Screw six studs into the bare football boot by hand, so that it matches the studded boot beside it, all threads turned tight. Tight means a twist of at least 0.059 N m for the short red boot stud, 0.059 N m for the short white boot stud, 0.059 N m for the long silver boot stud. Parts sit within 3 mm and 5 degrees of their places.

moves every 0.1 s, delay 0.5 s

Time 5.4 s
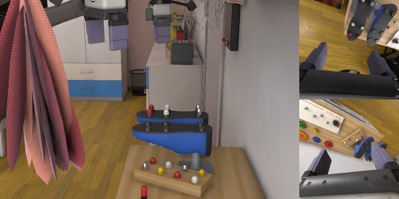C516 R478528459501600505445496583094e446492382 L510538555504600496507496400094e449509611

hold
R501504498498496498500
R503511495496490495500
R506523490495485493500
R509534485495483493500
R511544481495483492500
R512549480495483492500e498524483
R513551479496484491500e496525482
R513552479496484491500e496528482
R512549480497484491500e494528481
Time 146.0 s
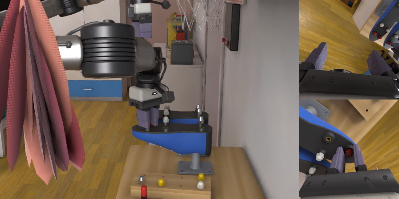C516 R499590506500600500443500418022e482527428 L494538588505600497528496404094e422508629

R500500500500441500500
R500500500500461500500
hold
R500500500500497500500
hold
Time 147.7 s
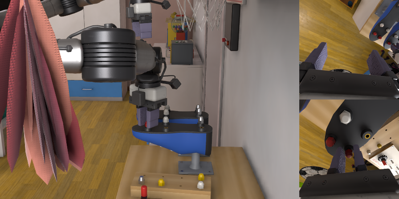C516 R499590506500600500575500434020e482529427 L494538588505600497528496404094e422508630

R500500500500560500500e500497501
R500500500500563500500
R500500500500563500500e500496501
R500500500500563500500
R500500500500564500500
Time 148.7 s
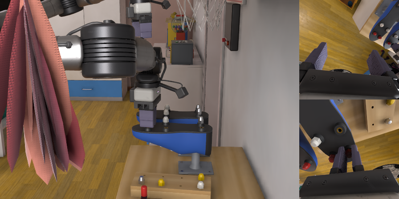C516 R499590506500600500465500406015e482527428 L494538588505600497528496404094e422508629

R500500501500563500500
R500500501500563500500e500497501
R500500500500564500500
R501500500500563500500e500495502
R501500500500563500500
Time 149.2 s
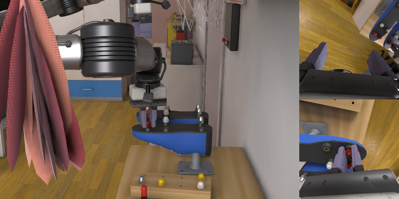C516 R499590505500600500400500503015e482526428 L493538588505600497528496404094e422508629

R501500500500563500500
R501500500500563500500e500496502
R501500500500564500500
R501500500500564500500
R501500500500563500500e500497502
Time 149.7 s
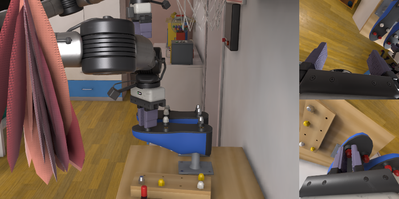C516 R499590506500600500458500591015e482524428 L493538588505600497528496404094e422508630

R501500500500556500500
R501500500500547500500
R500500500500529500500
hold
hold
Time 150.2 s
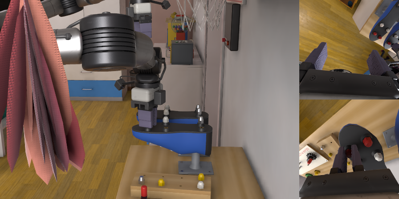C516 R499590506500600500554500584015e482523429 L493538588505600497528496404094e422508629

hold
R500500500500500500510
R500500500500500500508
hold
hold
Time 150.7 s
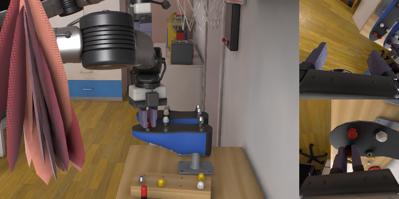C516 R499591506500600500595500533015e482522429 L494538588505600497528496404094e422508629

R500500500500490500500e500497502
R500500500500473500500
R500500500500456500500
R500500500500445500500
R500500500500439500500e500502499
R500500500500438500500
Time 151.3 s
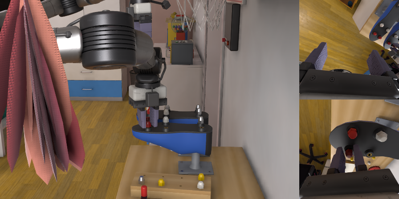C516 R499591506500600500593500537023e482522429 L494538588505600497528496404094e422508629

R500500500500437500500
R500500500500436500500e500503499
R500500500500436500500
R500500500500437500500
R501500500500437500500e500502499
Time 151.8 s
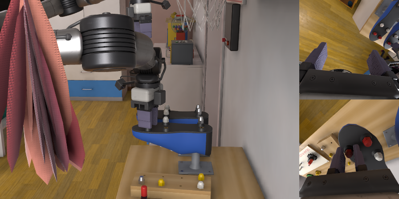C516 R499591506500600500526500597023e482523429 L494538588505600497528496404094e422508629

R500500500500437500500
R500500500500437500500
R500500500500437500500e500502499
R500500500500436500500
R500500500500436499500e500500500
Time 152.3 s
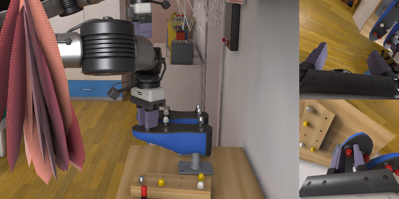C516 R499591506500600500424500565023e482526428 L494538588505600497528496404094e422508629

R500500500500437500500
R500499500500437500500
R500500500500436500500e500500500
R500501500500436500500
R500500500500436500500
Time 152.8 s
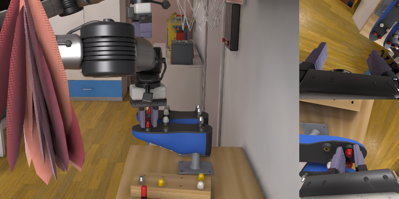C516 R499591506500600500408500460023e482527428 L494538588505600497528496404094e422508629

R500500500500437500500e500502500
R500500500500437500500
R500500500500437500500
R500500500500450500500e500499500
R500500500500473500500
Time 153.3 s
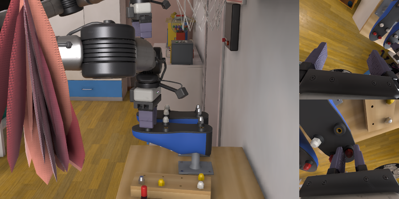C516 R499590506500600500484500401023e482527428 L494538588505600497528496404094e422508629

hold
hold
hold
R500500500500500500488
hold
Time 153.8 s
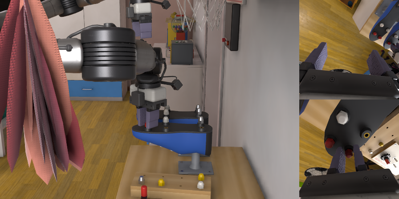C516 R499590506500600500575500434023e482528428 L494538588505600497528496404094e422508629

hold
hold
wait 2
R500500500500514500500
R500500500500537500500
R500500500500556500500
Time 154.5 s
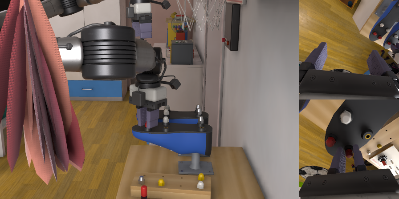C516 R499591506500600500576500435017e482528428 L494538588505600497528496404094e422508629

R500500500500562500500e500499500
R500500500500563499500
R500500500500563499500e500496501
R500500500500564500500
R500500500500564500500e500497501
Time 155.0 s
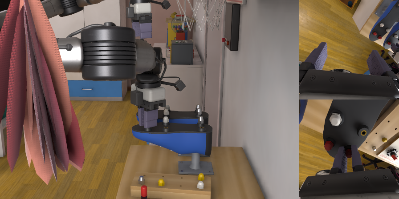C516 R499591506500600500551500414015e482528428 L494538588505600497528496404094e422508629

R500500500500563500500
R500500500500564500500e500496501
R500500500500563500500
R500500501500563500500
R500500501500564500500e500496502
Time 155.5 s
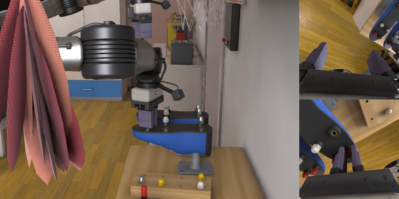C516 R499591506500600500436500423015e482527427 L493538588505600497528496404094e422508629

R500500500500564500500
R500500500500563500500
R500500500500563500500e500498501
R500500500500564500500
R501500500500564500500
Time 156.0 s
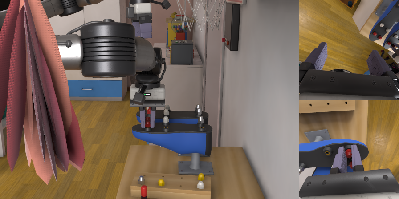C516 R499591505500600500403500524015e482526428 L494538588505600497528496404094e422508629

R501500500500563500500e500496502
R501500500500563500500
R501500500500563500500
R501500500500563500500e500496502
R501500500500559500500
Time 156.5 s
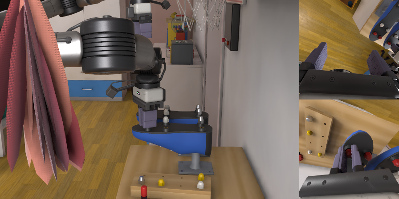C516 R499591506500600500480500598015e482525428 L493538588505600497528496404094e422508629

R500500500500553500500
R500500500500539500500
R500500500500519500500
R500500500500505500500
hold
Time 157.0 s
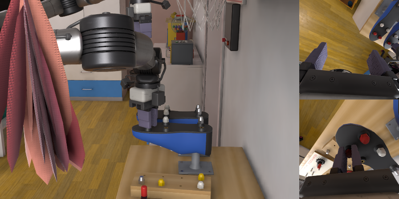C516 R499591506500600500578500563015e482523429 L493538588505600497528496404094e422508629

hold
R500500500500500500510
R500500500500500500508
hold
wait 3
R500500500500491500500e500497502
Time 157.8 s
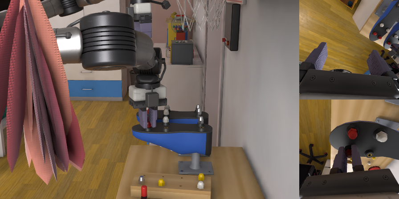C516 R499591506500600500595500533015e482523429 L494538588505600497528496404094e422508629

R500500500500473500500
R500500500500456500500
R500500499500445500500e500503498
R500500500500439500500
R501499500500437500500
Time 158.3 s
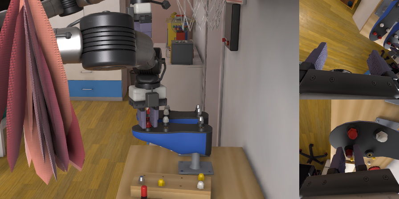C516 R499591506500600500594500533023e482523429 L494538588505600497528496404094e422508629

R500500500500436500500e500502499
R500500500500436500500
R500500500500437500500
R500501500499437500500e500503499
R500500500500437500500
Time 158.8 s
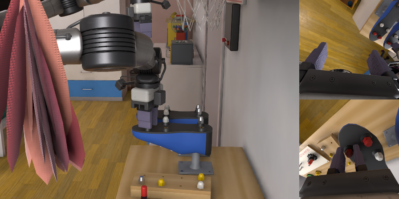C516 R499591506500600500525500597023e482524428 L494538588505600497528496404094e422508629

R500500501500437500500
R500500500500436500500e500501500
R500500500500436500500
R500500500500437500500
R500500500500437500500e500502499
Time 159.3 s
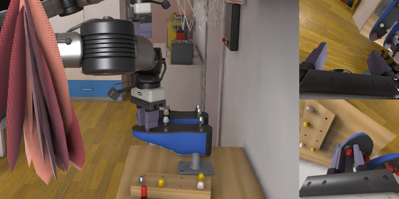C516 R499591506500600500432500573023e482525428 L494538588505600497528496404094e422508629

R500500500500436500500
R500500500500436500500
R500500500500437500500e500501500
R500500500500437500500
R500500500500437500500e500500500
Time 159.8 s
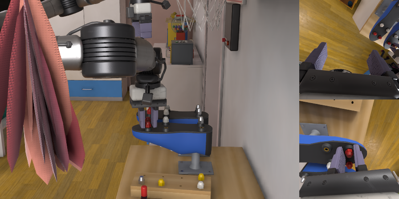C516 R499591506500600500408500461023e482527428 L494538588505600497528496404094e422508629

R500500500500437500500
R500500500500436500500e500501500
R500500500500436500500
R500500500500450500500
R500500500500474500500
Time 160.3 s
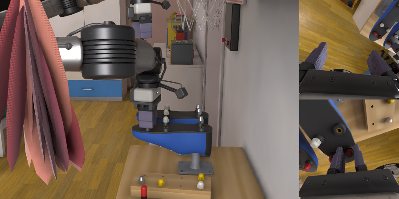C516 R499591506500600500484500401023e482527428 L494538588505600497528496404094e422508629

hold
hold
hold
R500500500501500500488
hold
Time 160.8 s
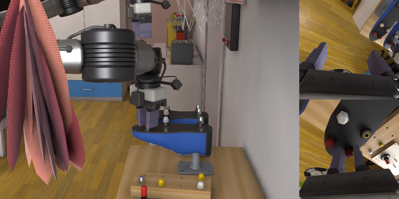C516 R499591506500600500575500434023e482529427 L494538588505600497528496404094e422508629

R500500500500500500500
hold
hold
hold
R500500500500513500500e500496501
R500500500500537500500
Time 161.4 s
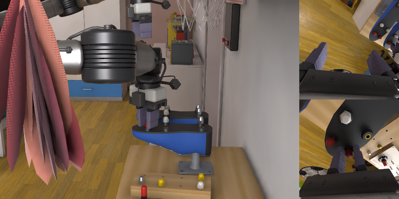C516 R499591506500600500576500434020e482529427 L494538588505600497528496404094e422508629

R500500500500556500500
R500500500500562500500e500496501
R500500500500563500500
R500500500500563500500
R500500500500564500500e500498501
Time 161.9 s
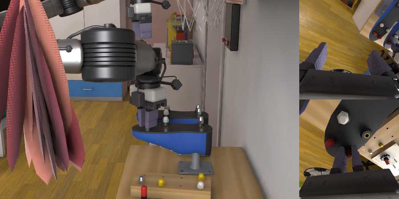C516 R499591506500600500559500419014e482528427 L494538588505600497528496404094e422508629

R500500500500564500500
R500500500500564500500
R500500500500564500500e500497501
R500500500500564500500
R500500500500564500500
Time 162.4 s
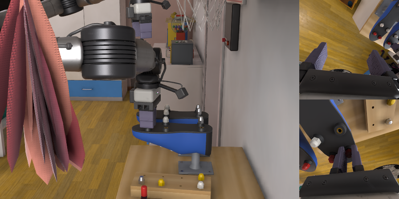C516 R499591506500600500455500411014e482527427 L494538588505600497528496404094e422508630

R500500500500563500500e500498501
R500500500500563500500
R500500500500563500500
R500500500500564500500e500497501
R500500500500564500500
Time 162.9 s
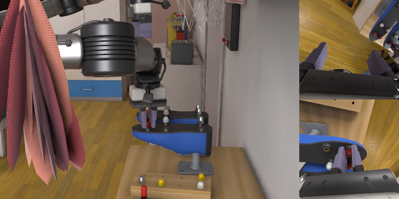C516 R499591506500600500400500502014e482526428 L494538588505600497528496404094e422508629

R500500500500563500500
R500500500500564500500e500496502
R500500500500564500500
R500500500500563500500
R500500500500563500500e500496502
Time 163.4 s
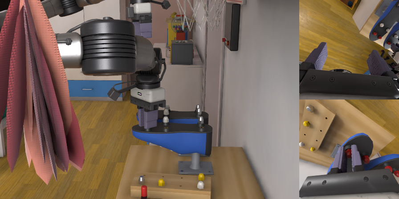C516 R499591506500600500448500585014e482526428 L494538588505600497528496404094e422508629

R500500500500560500500
R500500500500553500500
R500500500500538500500
R500500500500519500500
R500500500500506500500
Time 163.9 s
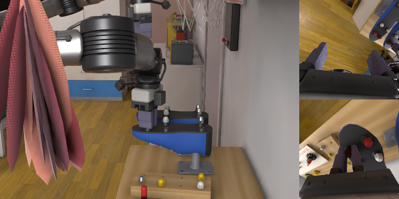C516 R499591506500600500554500584014e482524428 L494538588505600497528496404094e422508629

hold
hold
R500500500500500500510
R500500500500500500508
hold
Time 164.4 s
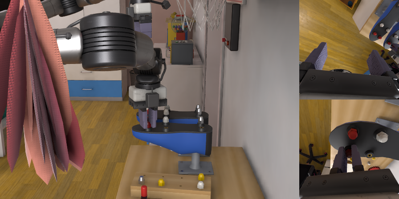C516 R499591506500600500595500533014e482523429 L494538588505600497528496404094e422508629

hold
R500500500500490500500
R500500500500473500500e500499501
R500500500500456500500
R500499500500445500500
R500500500500439500500e500503498
